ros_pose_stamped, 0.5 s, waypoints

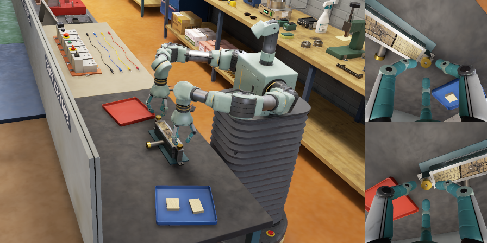R 504 -124 122, 0 0 -100, 71 70 0, 46, tips 0 -31 146, 27 16 146, -27 15 146. L 492 139 122, 0 0 -100, -92 38 0, 46, tips 0 31 147, 27 -15 147, -27 -15 147. Base. Camera 1085 1528 1109, -34 -79 -51, -93 35 7
right_pose: {position: {x: 0.5043, y: -0.1243, z: 0.1218}, orientation: {x: 0.387, y: 0.922, z: -0.002, w: 0.001}}
right_gripper: {position: 0.0461}
right_thumb: {thumb_x: 0.0000, thumb_y: -0.0314, thumb_z: 0.1463}
right_index: {index_x: 0.0267, index_y: 0.0155, index_z: 0.1461}
right_middle: {middle_x: -0.0267, middle_y: 0.0155, middle_z: 0.1461}
left_pose: {position: {x: 0.4915, y: 0.1395, z: 0.1223}, orientation: {x: 0.555, y: -0.832, z: 0.001, w: 0.000}}
left_gripper: {position: 0.0463}
left_thumb: {thumb_x: 0.0000, thumb_y: 0.0314, thumb_z: 0.1468}
left_index: {index_x: 0.0269, index_y: -0.0154, index_z: 0.1469}
left_middle: {middle_x: -0.0269, middle_y: -0.0154, middle_z: 0.1469}
base: {forward: 0.0000, left: 0.0000, turn_left: 0.000}

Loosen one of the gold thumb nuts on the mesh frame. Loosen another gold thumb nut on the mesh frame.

right_pose: {position: {x: 0.5032, y: -0.1229, z: 0.0916}, orientation: {x: 0.411, y: 0.912, z: -0.002, w: 0.001}}
right_gripper: {position: 0.0313}
right_thumb: {thumb_x: 0.0000, thumb_y: -0.0223, thumb_z: 0.1442}
right_index: {index_x: 0.0160, index_y: 0.0095, index_z: 0.1429}
right_middle: {middle_x: -0.0160, middle_y: 0.0095, middle_z: 0.1429}
left_pose: {position: {x: 0.4897, y: 0.1388, z: 0.0910}, orientation: {x: 0.542, y: -0.840, z: 0.001, w: 0.001}}
left_gripper: {position: 0.0344}
left_thumb: {thumb_x: 0.0000, thumb_y: 0.0251, thumb_z: 0.1456}
left_index: {index_x: 0.0187, index_y: -0.0106, index_z: 0.1446}
left_middle: {middle_x: -0.0187, middle_y: -0.0106, middle_z: 0.1446}
base: {forward: 0.0000, left: -0.0001, turn_left: 0.000}
